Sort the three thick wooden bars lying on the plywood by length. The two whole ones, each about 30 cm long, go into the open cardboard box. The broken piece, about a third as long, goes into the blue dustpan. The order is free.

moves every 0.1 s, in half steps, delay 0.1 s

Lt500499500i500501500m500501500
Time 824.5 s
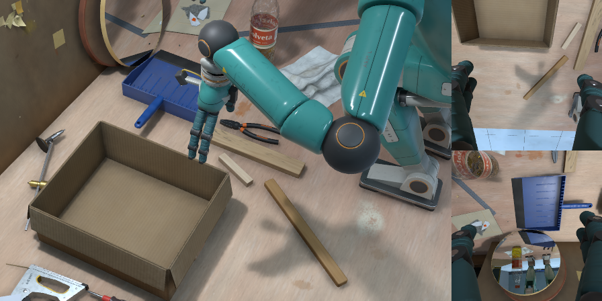C550 R505762604500600500457500410126t500425646i512574647m488574647e566715645 L508760481500600500544500590126t500575645i512426647m488426647e561709429

R503500507 L510510499500502500500t500491500i500509500m500509500
R508500517 L525528498501508503500t500488500i500512500m500512500
R512500525 L543546497502512504500t500489500i500511500m500511500
R515500531 L554560497502516504500t500492500i500511500m500511500
R516500537 L564570497502520504500t500494500i500511500m500511500
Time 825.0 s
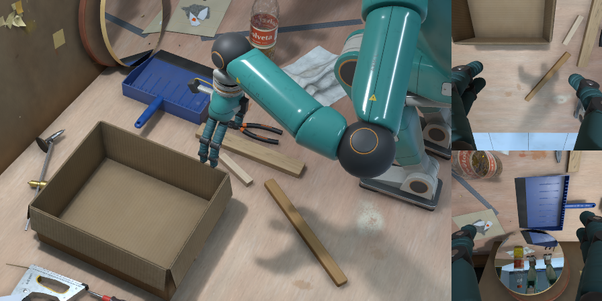C550 R507762609500600500457500410126t500425646i512574647m488574647e569716649 L517769480498600501551500586104t500561646i512440647m488440647e571711428

R519500544 L567574496503520507500t500494500i500511500m500511500
R524500547 L570574496503520507500t500494500i500511500m500511500
R525500550 L570574496504520505500t500493500i500511500m500511500
R524500551 L570574496504520505500t500492500i500511500m500511500
R524500551 L570576496502520504500t500492500i500511500m500511500
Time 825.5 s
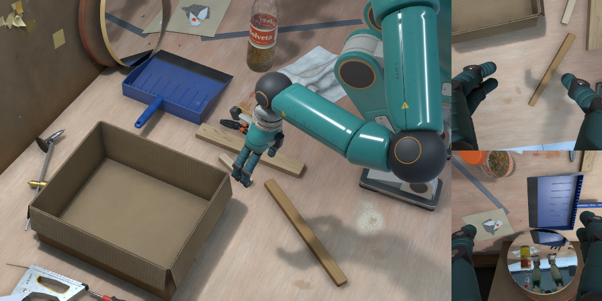C550 R514762623500600500457500410126t500425646i512574647m488574647e577716659 L537792479493600506568500573074t500550646i512459647m488459647e592712428

R524500551 L568576494502520504500t500491500i500505500m500505500
R524500551 L567574496505520503500t500491500i500505500m500505500
R525500550 L569574497505520503500t500491500
R523500549 L569574497505520503500t500500499i500501500m500501500
R521500548 L567574496505520503500t500491498i500510498m500510498
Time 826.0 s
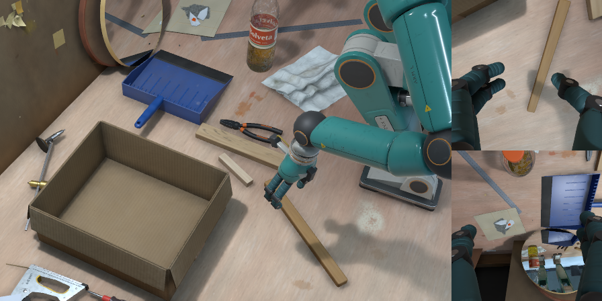C550 R520762636500600500457500410126t500425646i512574647m488574647e587715668 L554810478491599511580500561058t500540646i512465647m488465647e606712431

R519500541 L565574495505520503500t500496500i500501500m500501500
R517500535 L557568497505516503500t500489499i500508499m500508499e512510510
R514500530 L544558498503512502500t500499501i500497501m500497501
R510500521 L527538499502508501500t500501500i500497500m500497500
L510516499
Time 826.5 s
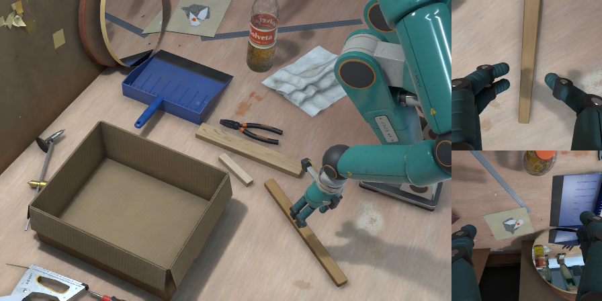C550 R524762645500600500457500410126t500425646i512574647m488574647e593714673 L567827477491598516587501549048t500533645i512468647m488468647e610715434

R501500503
hold
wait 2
R498502499 L500500500
R498508499e499512497 L500508500e524516518
R500518500e502528494 L499520502e544532536
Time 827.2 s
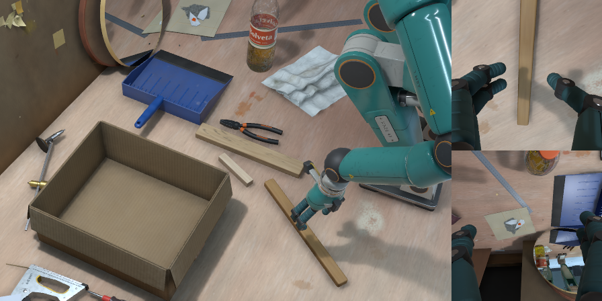C550 R524763645500600500457500410126t500425646i512574647m488574647e593715672 L567828477490598516587501549051t500535645i512466646m488466646e612717436

R502524501e503532492 L502522501e544536538
R500516500e502524494 L502516501e535526535
Re501512496 L503508499e522514521
R500502500 Le508506510
hold
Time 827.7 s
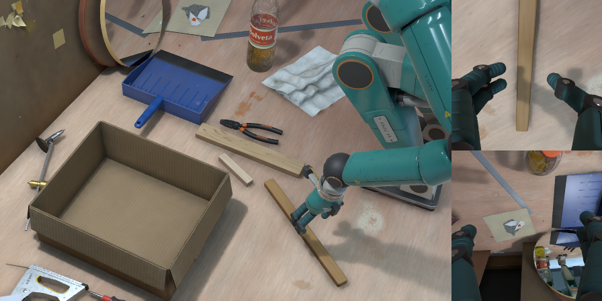C550 R524766645500600500457500410126t500425646i512574647m488574647e593720671 L567832477490598516587501549051t500535645i512466646m488466646e620723443

hold
hold
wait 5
L497518501t500499500i500501500m500501500
L496538499501500498500t500497500i500503500m500503500
L497550501t500489498i500508499m500508499
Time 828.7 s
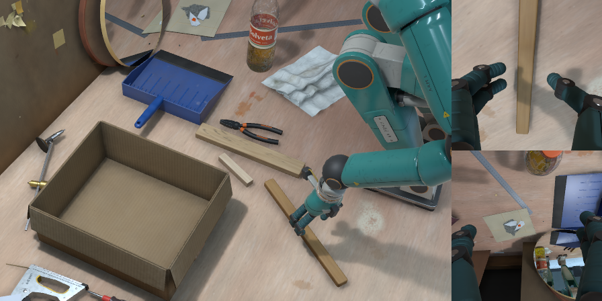C550 R524766645500600500457500410126t500425646i512574647m488574647e593720671 L566836477491598516587500549050t500534645i512467646m488467646e618725443

L499550502t500496500i500503500m500503500
L502542501t500502500i500499500m500499500
L503532499t500505501
L502518501
hold
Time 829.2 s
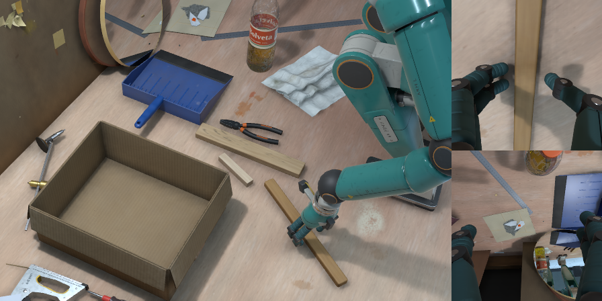C550 R524766645500600500457500410126t500425646i512574647m488574647e593720671 L566846477491598516587500549046t500532645i512469646m488469646e614731447

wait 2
Lt500495500i500504500m500504500
hold
Lt500495500i500504500m500504500
Lt500495500i500504500m500504500
Lt500495500i500504500m500504500
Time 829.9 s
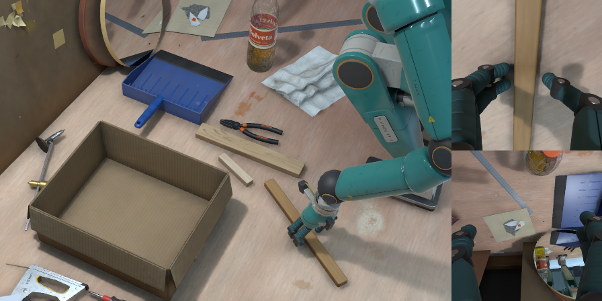C550 R524766645500600500457500410126t500425646i512574647m488574647e593720671 L566846477491598516587500549038t500527645i512472646m488472646e614731447

Lt500495500i500504500m500504500
Lt500495500i500504500m500504500
Lt500495500i500504500m500504500
Lt500495500i500504500m500504500
Lt500501500i500499500m500501500
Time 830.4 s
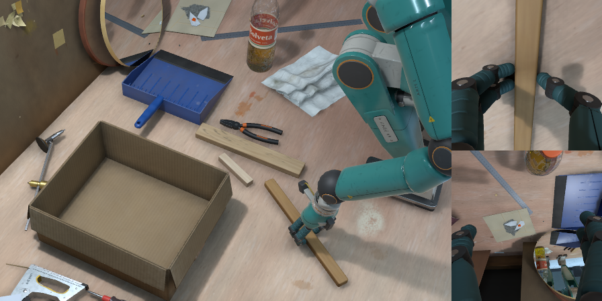C550 R524766645500600500457500410126t500425646i512574647m488574647e593720671 L566846477491598516587500549025t500520646i512478646m488478646e614731447

Lt500488495i500508497m500508497
Lt500475488i500518493m500518493
Lt500467482i500526490m500525490
Lt500469483m500525490
L498486499i500526490m500526490
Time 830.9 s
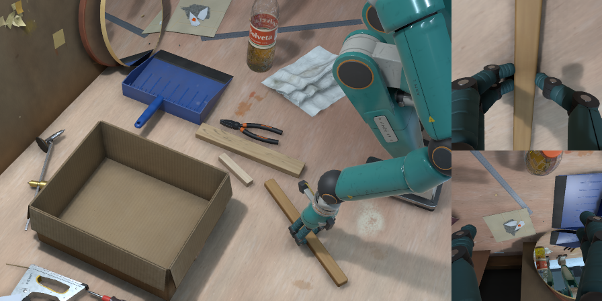C550 R524766645500600500457500410126t500425646i512574647m488574647e593720671 L566846477491598516587500549021t500517644i512479646m488479646e614731447

L496462499
L489438498
L482418498499498502500
L475404498
L472400496
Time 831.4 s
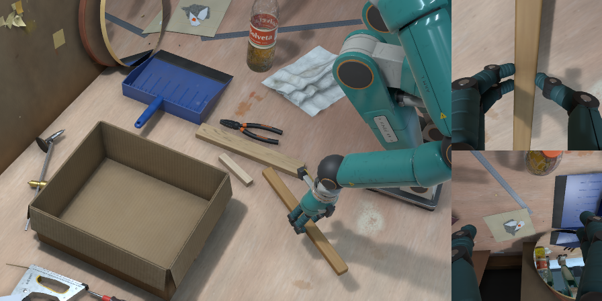C550 R524766645500600500457500410126t500425646i512574647m488574647e593720671 L563827477490598515587501550021t500517644i512479646m488479646e618722441

L469400496499498502500
L466400497
L456408498499498502500
L438418495498498503500
L420440495498498506500
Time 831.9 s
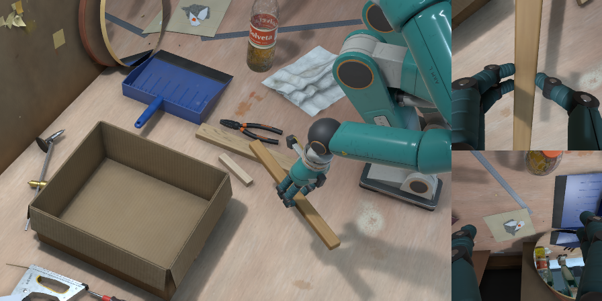C550 R524766645500600500457500410126t500425646i512574647m488574647e593720671 L551802476488598514586503551021t500517644i512479646m488479646e615712433

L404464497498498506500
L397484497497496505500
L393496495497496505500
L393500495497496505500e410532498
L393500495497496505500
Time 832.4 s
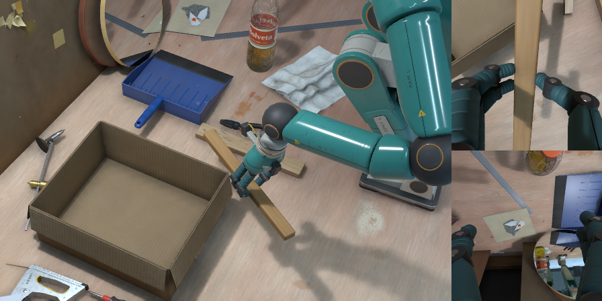C550 R524766645500600500457500410126t500425646i512574647m488574647e593720671 L524797476484598511584508553021t500517644i512479646m488479646e594720431

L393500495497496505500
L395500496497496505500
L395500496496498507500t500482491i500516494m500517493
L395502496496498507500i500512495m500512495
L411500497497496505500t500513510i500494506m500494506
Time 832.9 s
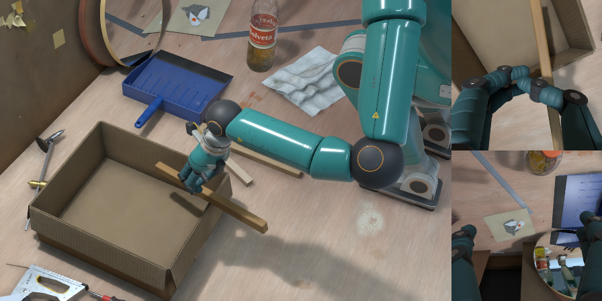C550 R524766645500600500457500410126t500425646i512574647m488574647e593720671 L494797474478597507582514555000t500497636i512495641m488495641e571726435

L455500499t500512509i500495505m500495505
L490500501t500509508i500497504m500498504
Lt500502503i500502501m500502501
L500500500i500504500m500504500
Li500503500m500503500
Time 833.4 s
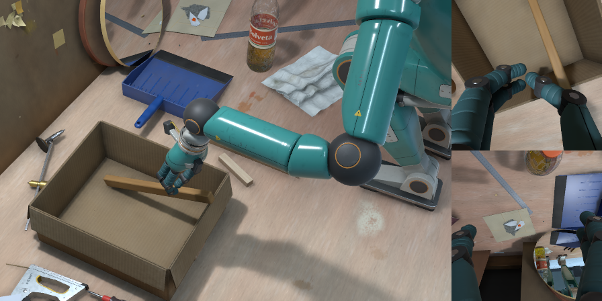C550 R524766645500600500457500410126t500425646i512574647m488574647e593720671 L488797474477597506581515556000t500506645i512493646m488493646e567727437

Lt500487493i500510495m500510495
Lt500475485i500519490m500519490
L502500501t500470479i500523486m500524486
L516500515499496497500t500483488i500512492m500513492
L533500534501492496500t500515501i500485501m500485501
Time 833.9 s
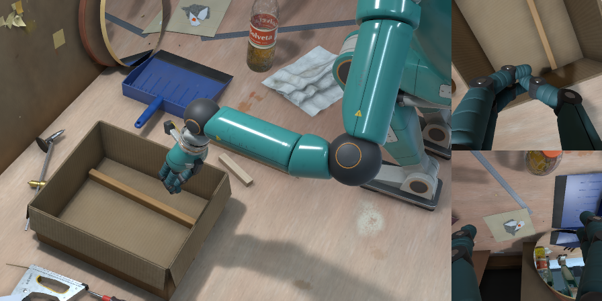C550 R524766645500600500457500410126t500425646i512574647m488574647e593720671 L490797475478597506581515557000t500498641i512498644m488499644e567728437

L551500553499488494500t500536505i500465504m500466504
L566502567500484493500t500542505i500460503m500460503
L572506576500482493500t500534502
L575508578498480492500
L577510579499480490500i500495500
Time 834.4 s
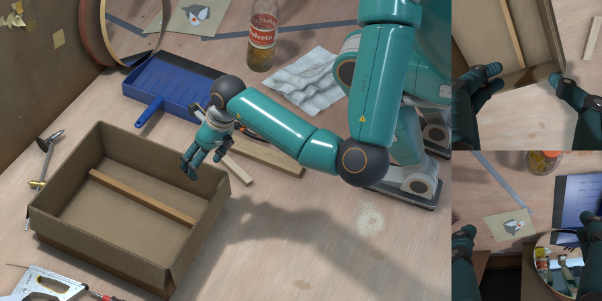C550 R524766645500600500457500410126t500425646i512574647m488574647e593720671 L510798495484599502570510570068t500543645i512458647m488458647e574736443

L575514578501482491500t500502500
L577520577501482491500m500500499
L577526577501482491500i500501500m500501500e529540550
L572536573503482492500e532536550
L569546569503482492500e539534554
